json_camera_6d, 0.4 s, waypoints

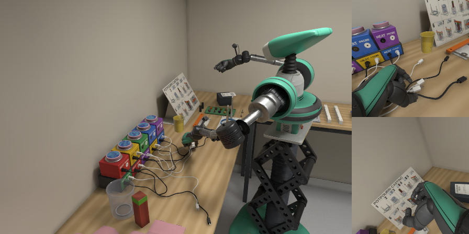R 274 -326 1892, -81 59 -6, -25 -25 93, 16, tips 17 25 107, 17 69 108, 7 44 74, -10 40 66, -21 39 60. L 101 163 1649, 28 61 74, 85 19 -48, 19, tips 15 -23 125, 15 -71 126, 6 -44 74, -10 -40 66, -22 -40 60. Base. Camera 895, -4 -90 -43
{"right": {"position": [0.274, -0.326, 1.892], "rotation": [-0.531, -0.770, -0.354, -0.254, -0.254, 0.933], "gripper": 0.016, "thumb": [0.017, 0.025, 0.107], "index": [0.017, 0.069, 0.108], "middle": [0.007, 0.044, 0.074], "ring": [-0.010, 0.040, 0.066], "little": [-0.021, 0.039, 0.060]}, "left": {"position": [0.101, 0.163, 1.649], "rotation": [0.438, -0.767, 0.470, 0.855, 0.193, -0.482], "gripper": 0.019, "thumb": [0.015, -0.023, 0.125], "index": [0.015, -0.071, 0.126], "middle": [0.006, -0.044, 0.074], "ring": [-0.010, -0.040, 0.066], "little": [-0.022, -0.040, 0.060]}, "base": [0.000, 0.000, 0.000]}

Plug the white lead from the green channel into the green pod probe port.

{"right": {"position": [0.274, -0.326, 1.892], "rotation": [-0.531, -0.770, -0.354, -0.254, -0.254, 0.933], "gripper": 0.016, "thumb": [0.017, 0.025, 0.107], "index": [0.017, 0.069, 0.108], "middle": [0.007, 0.044, 0.074], "ring": [-0.010, 0.040, 0.066], "little": [-0.021, 0.039, 0.060]}, "left": {"position": [0.103, 0.175, 1.659], "rotation": [0.437, -0.767, 0.470, 0.855, 0.192, -0.481], "gripper": 0.008, "thumb": [0.015, -0.030, 0.125], "index": [0.015, -0.064, 0.126], "middle": [0.006, -0.044, 0.075], "ring": [-0.010, -0.040, 0.066], "little": [-0.021, -0.040, 0.060]}, "base": [0.000, 0.000, 0.000]}
